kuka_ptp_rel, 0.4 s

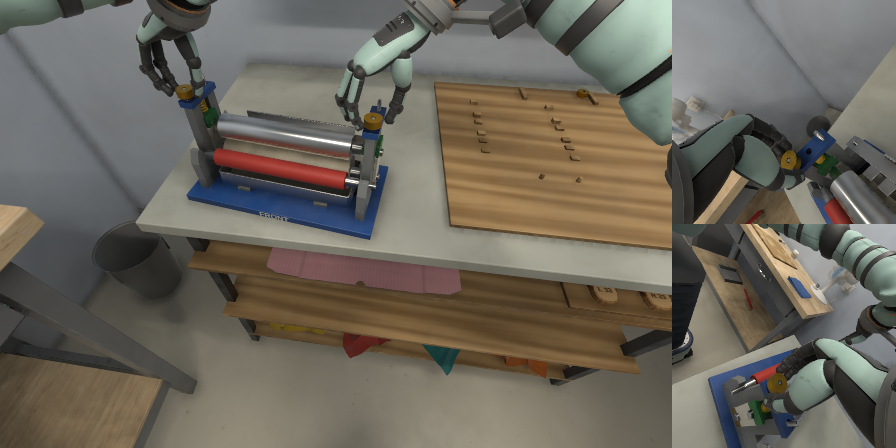R joints 105 43 -54 66 150 -107 -16, 590 -49 176, -1 -2 -100, -20 98 -1, 29, tips 12 18 105, 18 60 105, 3 60 105. L joints 123 48 -90 68 126 -135 161, 667 221 177, 3 2 -100, -31 -95 -3, 29, tips 13 -19 105, 17 -60 106, 3 -60 105. Torso joints 127. Base. Head 0 34. Camera 233 0 403, 62 0 -78, 0 -100 0

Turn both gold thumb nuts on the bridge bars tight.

R: PTP_REL {A1 -1.00, A2 3.64, A3 -0.63, A4 7.18, A5 -7.49, A6 9.17, A7 8.49}
R: GRIP(16.7)
R: SET_thumb({thumb_x -0.5, thumb_y 2.6, thumb_z 0.0})
R: SET_index({index_x 0.0, index_y 1.0, index_z 0.1})
R: SET_middle({middle_x -0.1, middle_y 0.4, middle_z 0.8})
L: PTP_REL {A1 -3.19, A2 4.29, A3 5.96, A4 7.18, A5 -8.34, A6 5.00, A7 -10.95}
L: GRIP(17.9)
L: SET_thumb({thumb_x 0.1, thumb_y 2.7, thumb_z -0.9})
L: SET_index({index_x 0.0, index_y 1.1, index_z 0.1})
L: SET_middle({middle_x 0.0, middle_y 4.5, middle_z 0.0})
